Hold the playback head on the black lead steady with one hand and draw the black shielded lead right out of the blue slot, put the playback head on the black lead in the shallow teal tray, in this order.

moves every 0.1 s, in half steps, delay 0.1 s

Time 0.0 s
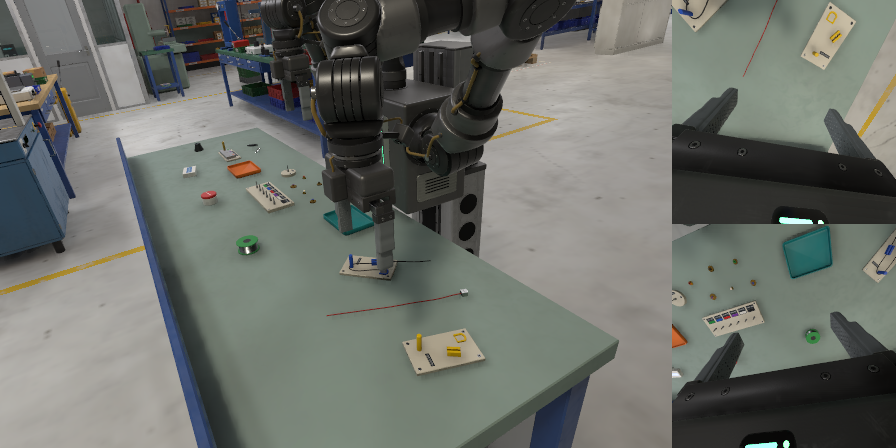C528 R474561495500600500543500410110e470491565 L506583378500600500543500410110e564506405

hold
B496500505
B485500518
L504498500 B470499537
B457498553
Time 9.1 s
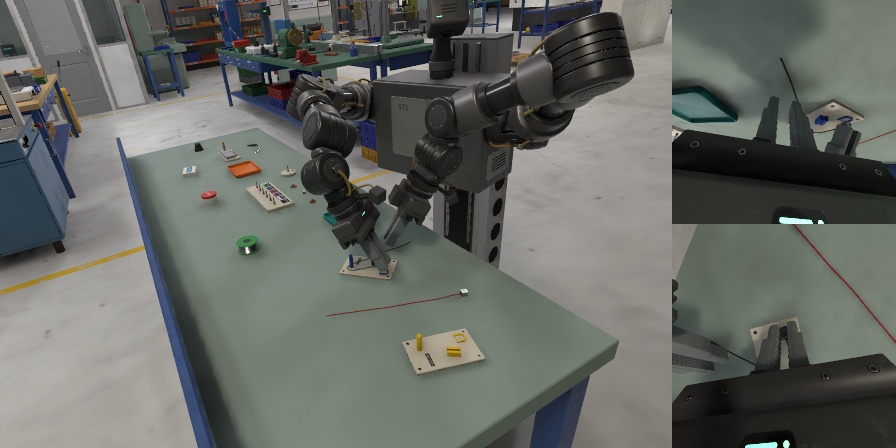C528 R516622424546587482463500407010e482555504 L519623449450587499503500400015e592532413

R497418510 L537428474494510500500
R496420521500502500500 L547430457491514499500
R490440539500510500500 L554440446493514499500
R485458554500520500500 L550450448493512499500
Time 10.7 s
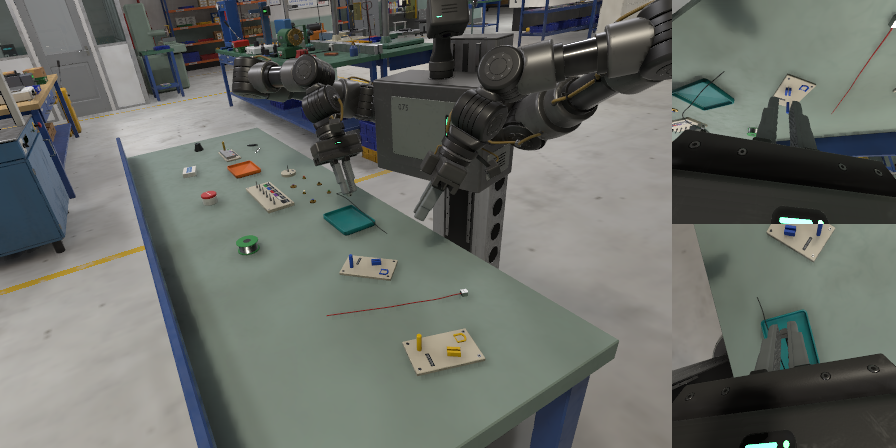C528 R499608480519586453408500462010e438546549 L534603437450587498490492401015e625528416

R496558510503526501500e506516476
R499542503501518502500e508508477
R500520500e506500487
hold
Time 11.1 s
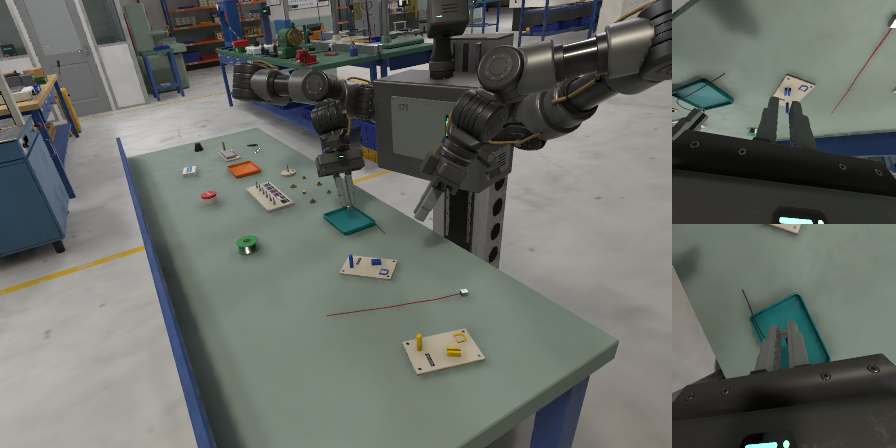C528 R499616481512586451403500475010e439548546 L534603436450587498490492401015e625528416

hold
hold
R500504500
R500510500
R500520500
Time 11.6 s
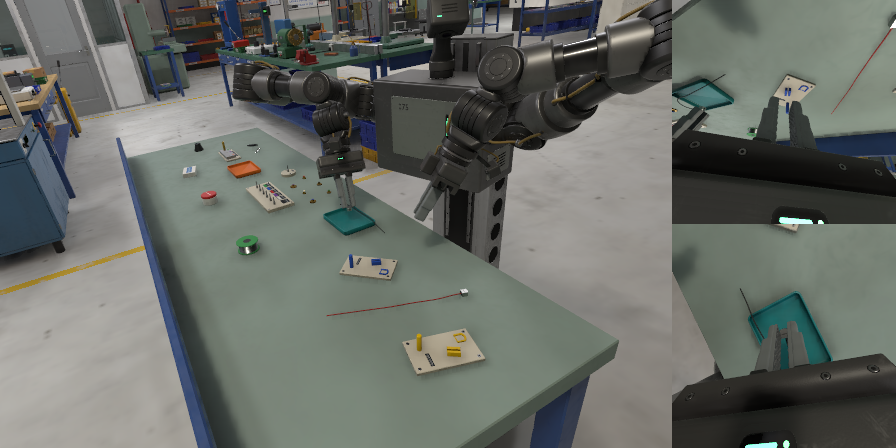C528 R499617481512586451403499475010e439548545 L534603436450587498490492401015e625528416

R500528500
R500534500
R500534500
R500526500
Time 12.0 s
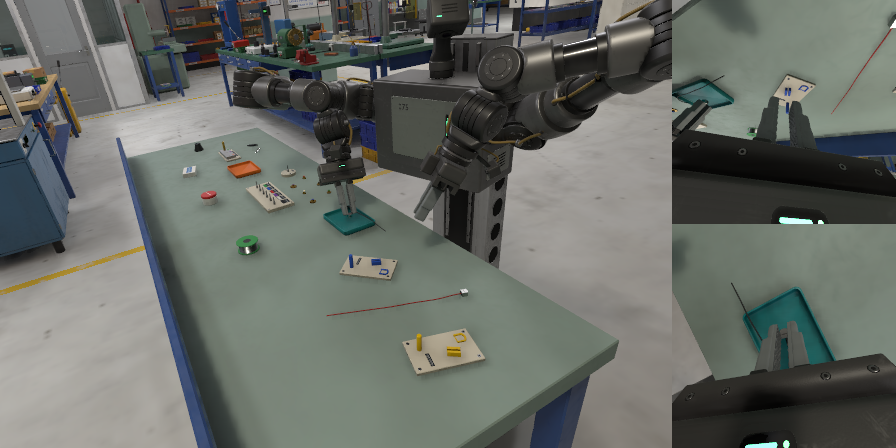C528 R499623481512587451403500475010e438554544 L534603436450587498490492401015e625528416

R500516500500500500511
hold
hold
hold
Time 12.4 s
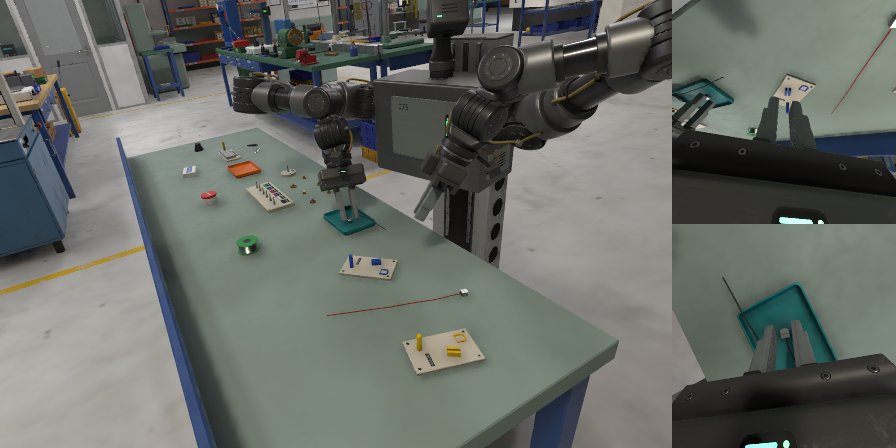C528 R499625481512587451403500475021e438556543 L534603436450587498490492401015e625528416

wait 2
R500492500
R501480502
R500460504
R497442508
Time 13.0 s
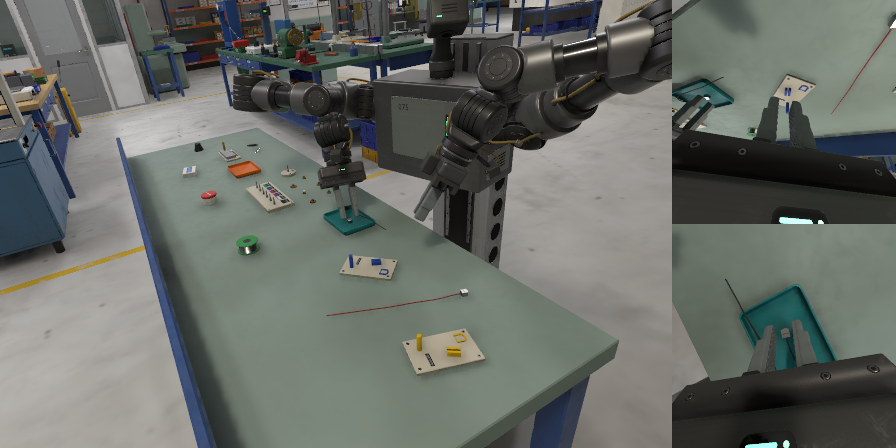C528 R499623481512587452403500475021e438554543 L534603436450587498490492401015e625528416

R494428517
R492424529
R492426538e499440556
R492432538
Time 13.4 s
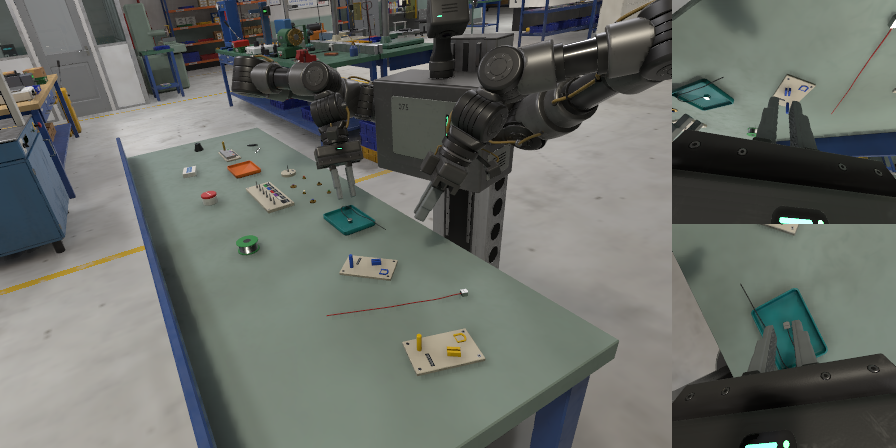C528 R498608486512586451403499475021e439542552 L534603436450587498490492401015e625528416

R492448529
R494468517
R497486508
hold
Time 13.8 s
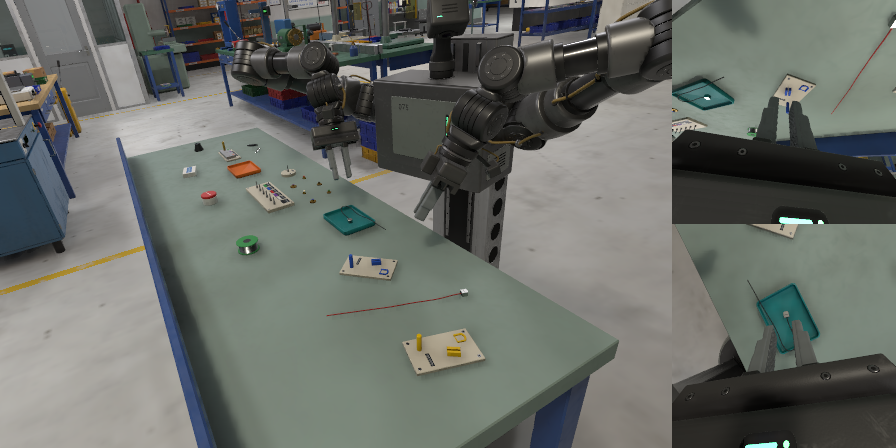C528 R496600490512586451403499475021e438537559 L534603436450587498490492401015e625528416

hold
hold
hold
hold
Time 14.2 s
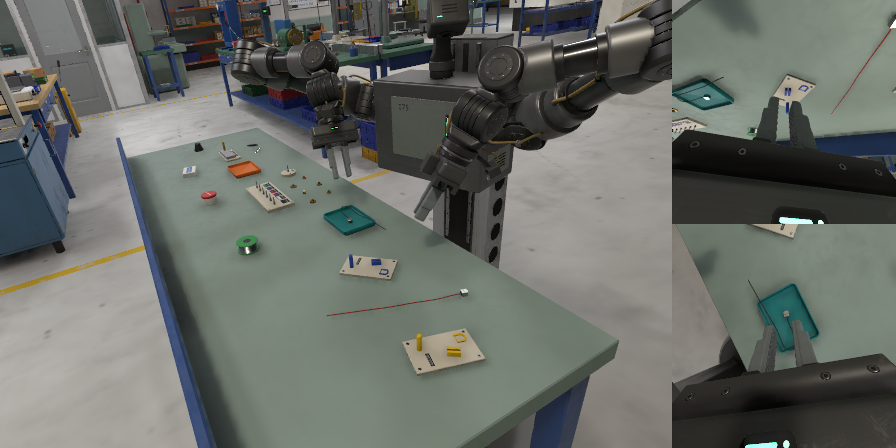C528 R497600490512587451403499475021e439537559 L534603436450587498490492401015e625528416

hold
hold
hold
hold
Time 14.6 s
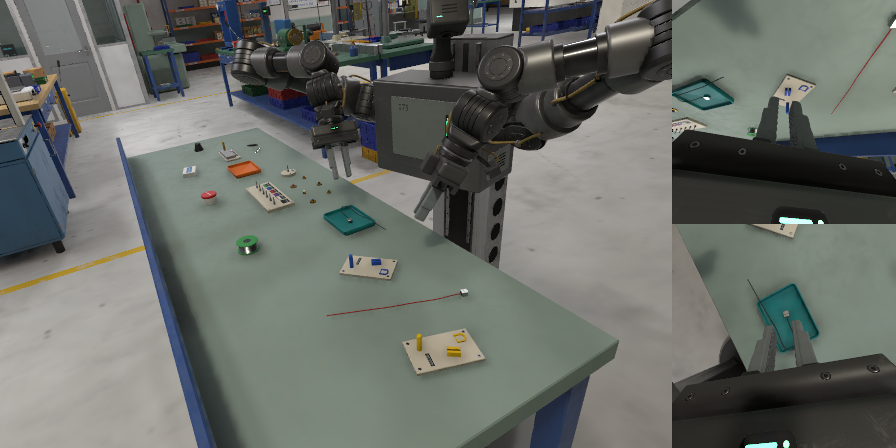C528 R496600490512587451403500475021e439537559 L534603436450587498490492401015e625528416

done
